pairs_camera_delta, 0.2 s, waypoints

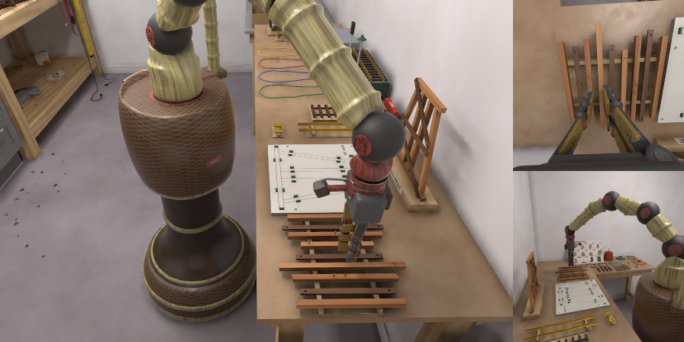R 197 162 754, 0 78 62, 0 -62 78, 18. Camera 690, -1 -78 -63

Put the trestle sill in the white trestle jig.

position x=-4 y=+13 z=+18 rotation rx=+0.4 ry=+0.0 rz=+0.2
